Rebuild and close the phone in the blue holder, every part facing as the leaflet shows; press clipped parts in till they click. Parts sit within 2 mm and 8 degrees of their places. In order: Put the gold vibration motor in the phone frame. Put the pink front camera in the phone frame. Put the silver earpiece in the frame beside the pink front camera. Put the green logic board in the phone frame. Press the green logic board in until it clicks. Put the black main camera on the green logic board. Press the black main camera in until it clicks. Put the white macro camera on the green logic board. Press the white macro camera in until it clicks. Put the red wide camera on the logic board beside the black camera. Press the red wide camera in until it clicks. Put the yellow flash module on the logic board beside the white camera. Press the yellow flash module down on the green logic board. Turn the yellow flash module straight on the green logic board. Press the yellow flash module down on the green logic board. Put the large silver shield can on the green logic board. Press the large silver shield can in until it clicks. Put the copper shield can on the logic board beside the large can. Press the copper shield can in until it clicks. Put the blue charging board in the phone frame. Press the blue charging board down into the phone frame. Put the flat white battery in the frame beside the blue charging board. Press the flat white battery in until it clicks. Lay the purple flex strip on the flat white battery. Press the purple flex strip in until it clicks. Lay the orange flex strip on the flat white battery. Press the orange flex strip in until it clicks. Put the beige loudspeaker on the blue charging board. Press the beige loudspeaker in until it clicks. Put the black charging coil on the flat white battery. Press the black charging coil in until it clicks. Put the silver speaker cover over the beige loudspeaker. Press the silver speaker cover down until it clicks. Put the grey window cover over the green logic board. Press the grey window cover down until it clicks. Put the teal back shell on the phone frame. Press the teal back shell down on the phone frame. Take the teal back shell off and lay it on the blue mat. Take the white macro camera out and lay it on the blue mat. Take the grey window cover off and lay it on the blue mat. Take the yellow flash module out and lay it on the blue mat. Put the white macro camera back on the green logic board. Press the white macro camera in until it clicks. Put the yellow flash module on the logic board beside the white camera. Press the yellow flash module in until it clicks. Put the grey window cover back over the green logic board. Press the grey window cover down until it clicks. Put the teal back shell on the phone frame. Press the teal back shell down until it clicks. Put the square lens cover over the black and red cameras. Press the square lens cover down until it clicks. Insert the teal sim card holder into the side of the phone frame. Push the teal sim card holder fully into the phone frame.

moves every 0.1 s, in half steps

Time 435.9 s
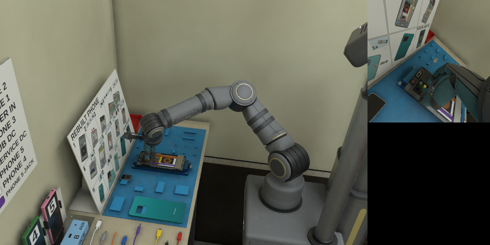C534 R473720513485598487516515597007t515525590i515551591m505536562e550659521

R500506500500498500500
R500512500502496501500i500502501
R500516500
R500514500
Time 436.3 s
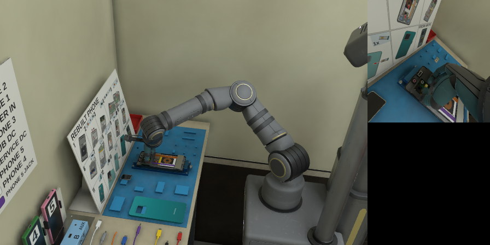C534 R473722513485598488514515598006t515526590i515553591m505537562e550660521

R501516498
R500518500
R501524498
R499528497i499501502
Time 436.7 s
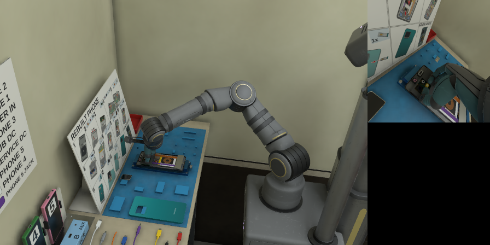C534 R473723513485598488514514598006t515526590i516551589m505537562e550660522

R499526496
Ri498502504
hold
Rt500500501i498503505
R499514496
